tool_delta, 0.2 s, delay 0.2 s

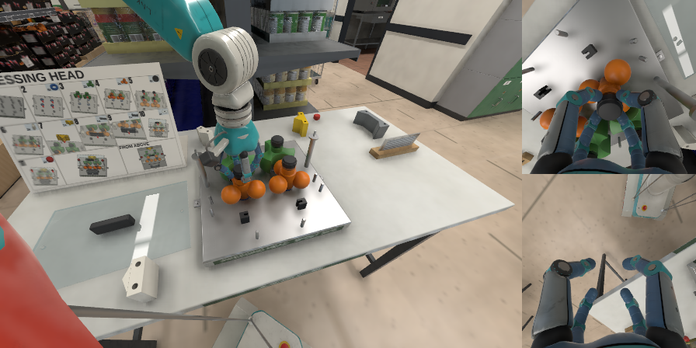R 447 202 15, -1 100 0, -36 0 93, 54, tips 0 -34 123, 34 0 123, 0 34 123, -34 0 123. L -46 277 278, 0 100 1, -92 1 -40, 31, tips 0 23 123, 22 0 123, 0 -22 123, -23 0 123. Base. Head 30 46. Camera 1216, 0 72 69, 100 0 0

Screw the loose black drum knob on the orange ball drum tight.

R500500500500500500499t500501500i499500500m500500500r500500500 L501500500500500403512t500506499i506500500m500493500r494500499
